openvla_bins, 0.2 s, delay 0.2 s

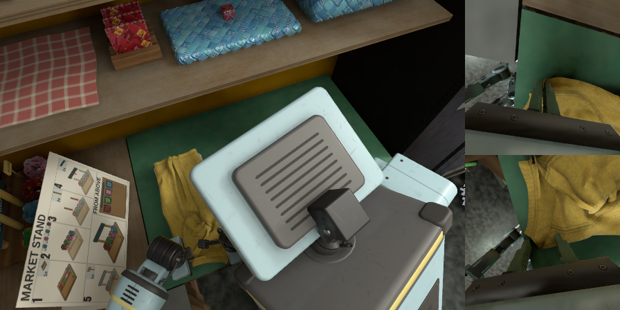R -9 308 933, -8 50 86, -36 -82 44, 48. L -146 341 921, 12 44 89, -35 -82 46, 4. Base. Camera 980, -4 -52 -86

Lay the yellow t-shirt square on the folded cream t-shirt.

128 128 129 128 128 128 110 128 128 128 128 128 128 12 128 128 128
